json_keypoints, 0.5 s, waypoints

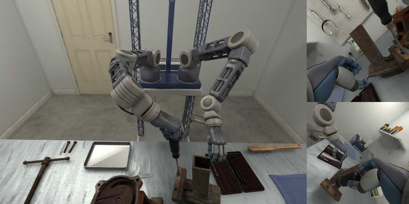R 869 -34 268, 1 20 -98, 27 94 19, 14, tips 14 21 104, 13 58 105, 5 38 53, -9 36 47. L 838 134 131, 42 -7 -90, -90 -9 -42, 30, tips 13 -18 105, 18 -61 105, 3 -60 105, -10 -61 102. Camera 1237 -96 667, -82 -1 -57, -2 100 0
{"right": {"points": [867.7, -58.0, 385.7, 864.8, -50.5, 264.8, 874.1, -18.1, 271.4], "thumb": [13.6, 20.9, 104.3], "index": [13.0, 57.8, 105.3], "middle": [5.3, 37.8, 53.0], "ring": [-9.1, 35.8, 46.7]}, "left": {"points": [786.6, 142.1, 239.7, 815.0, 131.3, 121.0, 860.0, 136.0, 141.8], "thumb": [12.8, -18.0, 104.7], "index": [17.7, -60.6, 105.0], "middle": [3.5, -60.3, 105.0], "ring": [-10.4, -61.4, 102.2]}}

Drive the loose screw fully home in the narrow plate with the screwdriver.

{"right": {"points": [866.2, -55.1, 378.9, 865.3, -41.0, 259.4, 870.8, -22.1, 263.2], "thumb": [16.2, 53.8, 90.3], "index": [18.4, 24.4, 89.4], "middle": [5.3, 37.8, 52.9], "ring": [-9.1, 35.9, 46.6]}, "left": {"points": [786.6, 142.3, 239.7, 814.9, 131.5, 120.9, 859.9, 136.1, 141.7], "thumb": [12.7, -16.9, 104.7], "index": [17.6, -60.8, 105.6], "middle": [3.5, -60.8, 105.4], "ring": [-10.5, -61.6, 102.2]}}
